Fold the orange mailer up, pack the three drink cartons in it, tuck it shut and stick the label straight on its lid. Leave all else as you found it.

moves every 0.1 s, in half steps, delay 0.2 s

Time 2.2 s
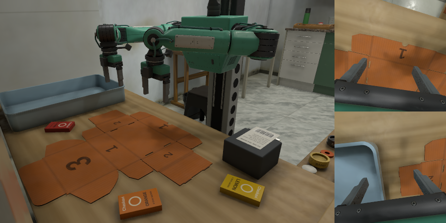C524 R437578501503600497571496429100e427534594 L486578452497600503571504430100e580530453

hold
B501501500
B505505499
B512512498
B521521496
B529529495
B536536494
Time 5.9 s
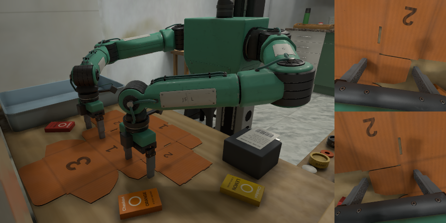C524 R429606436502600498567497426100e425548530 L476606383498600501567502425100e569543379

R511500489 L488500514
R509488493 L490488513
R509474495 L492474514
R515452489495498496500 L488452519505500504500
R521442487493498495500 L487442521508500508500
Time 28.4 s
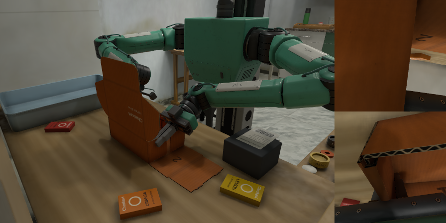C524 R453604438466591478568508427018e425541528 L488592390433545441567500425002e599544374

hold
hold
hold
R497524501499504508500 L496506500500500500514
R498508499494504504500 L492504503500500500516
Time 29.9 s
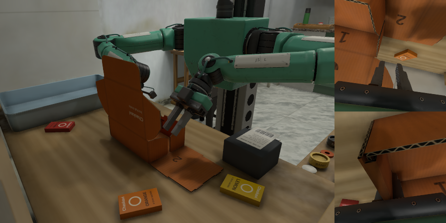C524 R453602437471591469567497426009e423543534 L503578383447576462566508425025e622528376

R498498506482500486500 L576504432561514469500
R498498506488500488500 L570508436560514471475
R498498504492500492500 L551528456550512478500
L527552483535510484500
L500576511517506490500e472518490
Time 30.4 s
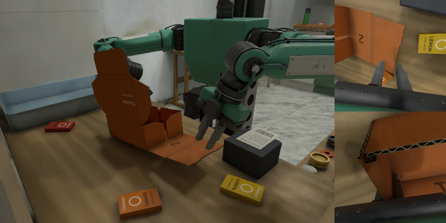C524 R453602438482589457565478427009e420548544 L523579365469594516562532429013e629530378

L481586531506502496500e469514491
L475576533500500500500
R501500503500500500500 L480558528
R503496499508500508500 L481532525504500506500
R504498500517500516500 L483512525511500511500
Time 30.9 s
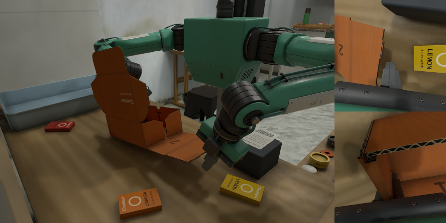C524 R452602438482588457565478427009e420548544 L521598369475593528562538431000e623534376

R508498497522500520500e517474438 L475498533514500512500
R505498498520500519500 L468488541512500512500
R503498499512500512500 L465468542505500504500
L469452537497500497500
L470440535487500490500
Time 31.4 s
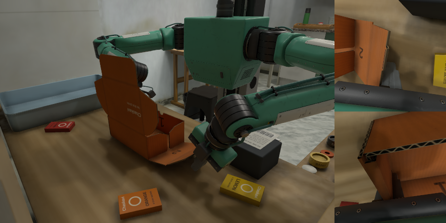C524 R453602437469591471567499425009e424542532 L514600376467587537558549435000e621536375

L473442534481500483520
L476448531476500479500
L481456525473500476540
R501498503501500503500 L485460520471500475530e430452501
L487464516471500475537e433450505
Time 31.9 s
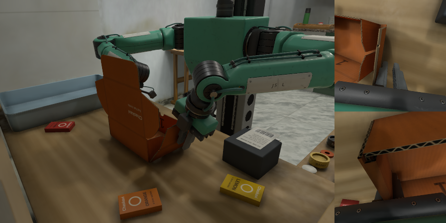C524 R453602437469591471567499425009e424542532 L507586385480595523563531429030e609526374

R501498503502500501500 L487466516472500478500e434456507
L483472519476500484524e438464509
Re502496494 L478490526483500493500
R501500503 L470508531489500506500
L463530532489502515500
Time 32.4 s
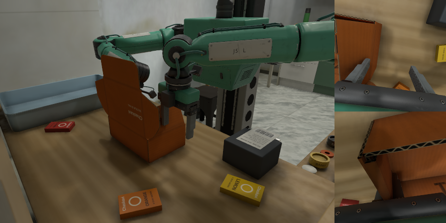C524 R453602437469591471566499425009e423543532 L503578389499600500567500426094e594515376

L461550527487502521496
L467558517484500524500
L478560506482500523484
L486552496482500523500
L489544491482500523480
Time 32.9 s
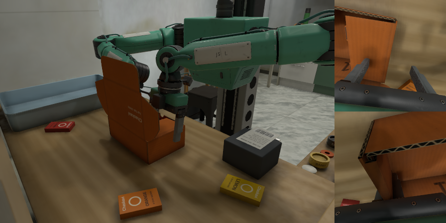C524 R453602437469591473566501425009e424542531 L493589394485598486566500425080e589520375

L492540492485500520500
L493536495488500514474e501516498
L499528497492500508500
L505520493496498500464
L509518489
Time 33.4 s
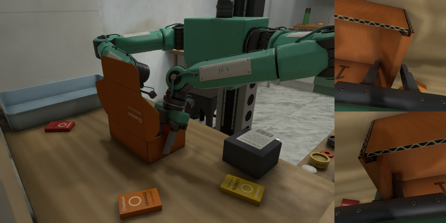C524 R454602437469591473566501425009e424543530 L490599393468591473566501425031e591524375

hold
L510516487496498494500
hold
L508514490
hold
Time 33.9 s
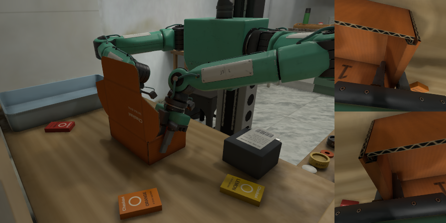C524 R454602436469591473566500425009e424543530 L490599393465590475566504425019e592525374

L506514492
hold
hold
hold
R512498514 L516508509
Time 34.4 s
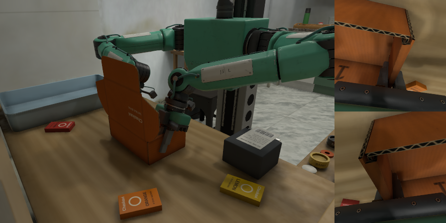C524 R454602437469591473566501425009e424542530 L491599392467590472566501425009e591525375

R524498525e495496511 L528506520
R529498529 L533502525
R526496526499498502509 L530502521501500498509
R515498515 L518514514
R507502505 L506526507
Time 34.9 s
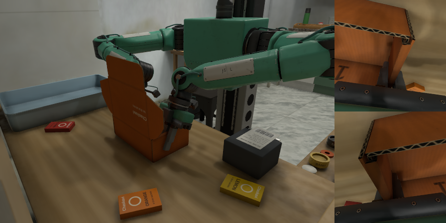C524 R458602441469591473566501425009e424542531 L495599396468590472566501425009e594525374

R502514501 L503538503
R502524501 L502540501
R501530503503498503500 L503538499497498497500
R498536504506498507510 L503538497493498495510
R496538505510500513507 L504540495488500493507e468508504
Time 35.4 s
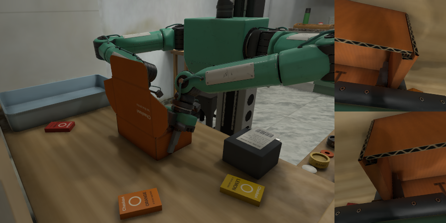C524 R459603442468591473566501425010e424543531 L497603398469591472566500425010e592527374

R495540507515500517500 L505542493483500489500
R497540503509500515500 L502542494485498494500
R497504497497502497500 L497502497504498502500
L497502497503498503500
R494502498
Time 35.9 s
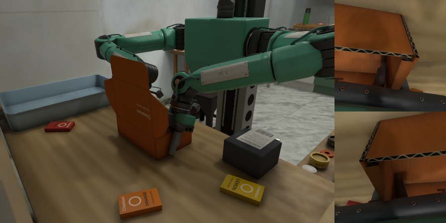C524 R459604443467592479568508427017e424543530 L497604398475592470564493424017e590526375

R501502503499502508500
hold
R502494505500502504517 L503494503496498500517
R507464509498504504500 L501464507498498499500
R511428511501506498500e497460501 L503426508503498499500e509460504
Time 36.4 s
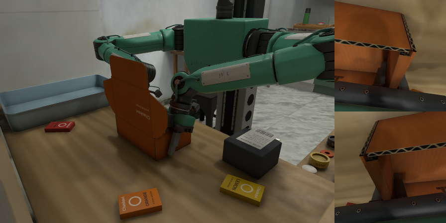C524 R459604442468592478567505426017e424543530 L497604397474592471565495424017e590525375

R514398514504504484500 L509398510514498493500
R510396522507506477500 L522398505521500487500
R488426545508510480500 L541430480517504485500
R465462570508516486500e478486569 L559470453511510489500
R445494592506522492500e476498594 L574502431505514493500
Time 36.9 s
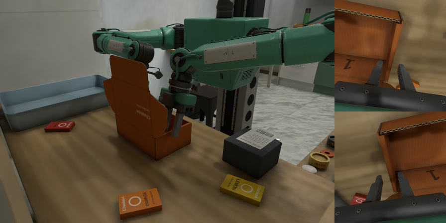C524 R461583446477596483564501423034e422533535 L500583398480596481565499424034e598516376

R433512604502526496500e477508612 L581520419502516496500e598530504
R429520603501528498500 L579528414502516496500
R423514581501526498540 L554522412499516497500
R415520534502526496540 L507528414500516496500
R403518488502526496539 L461528412500516496500
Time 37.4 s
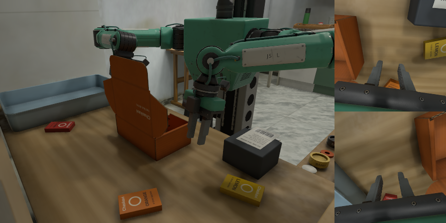C524 R444583471480598490545500411036e417535562 L520585378483598488554499416034e622523377

R397520455501526498500e502506470 L430530413502518496500e417500487
R395518441501526498500e502504449 L417528413501518498500
R397514436501528498500e505504435 L413522418499516497500
R399516436500526500500e508506428 L409516432499516497540
R402514440498524499500 L405506463499516497540
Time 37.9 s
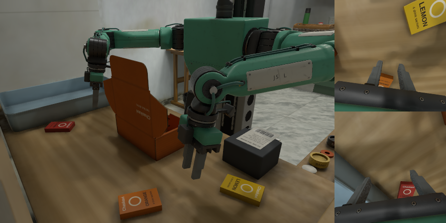C524 R418588463482598496522500403086e418537556 L506593354485598492540499408034e602524374

R408512445498522499500 L405496493498514499540
R426510454500520500500 L417486513498512499523
R449506466499514502500 L438486518500508500500
R475502481 L469490513
L491494505
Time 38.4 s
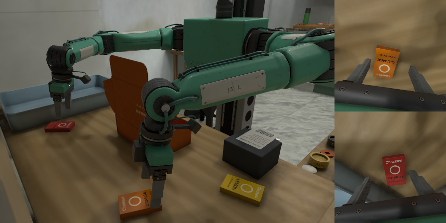C524 R394592448484599500501501400086e421539539 L483594347486599494528498404085e579526376

hold
hold
hold
hold
R502498501
R502496501
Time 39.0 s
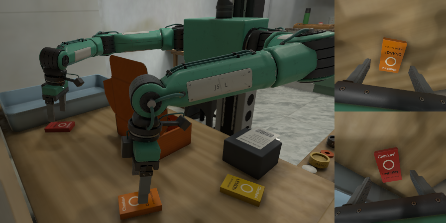C524 R392592447483599500500500400086e421539538 L481593348486599494527498404085e578526376

hold
hold
R499528502500500496500 L498526499501502498500
R498558504500500494500 L495552496503502497500e470528505
R498566504e505530489 L495560496e474530504
R499550502499500497487e504520491 L497544497502500501488e481522503
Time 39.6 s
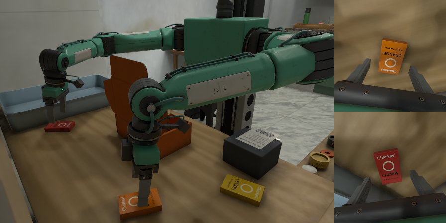C524 R392598447486599500500500400086e422542537 L480599348487599496526499403085e575529377

R504528502 L501526503e490518502
R504512502 L501512503
R502502501
hold
R501500503500500500482 L502500501500500500482
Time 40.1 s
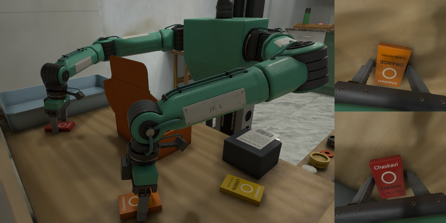C524 R392606447487599500500500400073e422545537 L480606347487599496526500403072e574532377

hold
R501500503 L501502503
hold
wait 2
R508466506500498500500 L511468500
R521434513500494500500 L527434498500498500500
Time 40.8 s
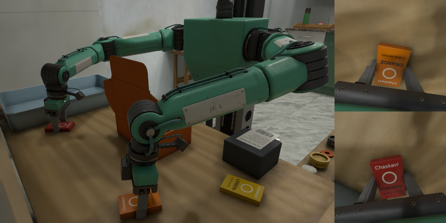C524 R392606447487599500500500400056e422545537 L480606347487599496526500403056e574532377

R550426531500486500500 L560424492499492502500
R577440549500478500500e484474558 L591442494500490500500e585468488
R593452558500474500500e486478566 L603458519500488500500e595470490
R600458561500472500500e489484563 L598464551500486500500
R603466564501470498500e492490562 L594468576501486498500
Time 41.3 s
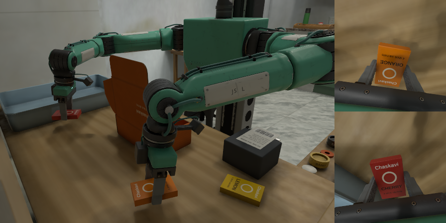C524 R404592454486599498513499401056e418538550 L494592346487599495531500405056e593524374

R603464564501470498500e497486555 L591466588501486498500
R604462563501472498500 L589466593501486498500
R604462556501472498500 L581468597500486500500
R601462529501470498500 L550468603500486500500
R594462492501470498500 L515468610503486499500
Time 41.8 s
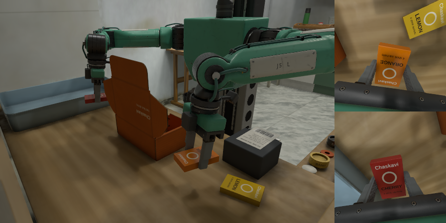C524 R431582471487599494538499408056e417535565 L518584367488599493544499410056e620521376

R586476455501472498500e506484429 L473474612503486499500e450472496
R576494436500474500500e509490411 L444482609501486498500e412466494
R562508439500478500500e512500418 L426486606501486498500e387462496
R549514455500484500500 L416492599503486499500
R527510477500490500500 L406500585502488501500
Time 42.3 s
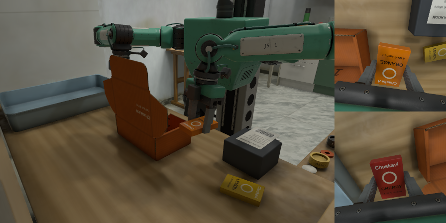C524 R454577463489599492561500421056e419532549 L515577395489599491555499417056e607514376

L405510567500488500500
R501500503498500499500 L417512548500490500500e395492517
L435510531499492502500
L463504515
L490502504
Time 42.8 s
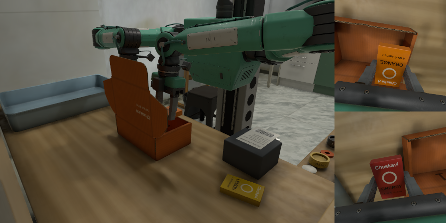C524 R458579459490599491565500424056e420533544 L491579413490599491564499423056e578511380

hold
L502498501502500501500
hold
hold
hold
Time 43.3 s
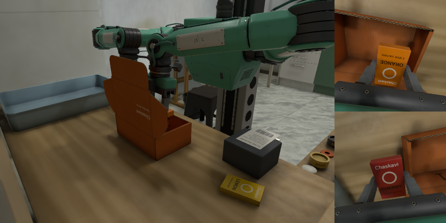C524 R459579459490599491565500424056e420533545 L488580414490599491565500424056e576511380

hold
L503498499
hold
hold
hold
L501532503
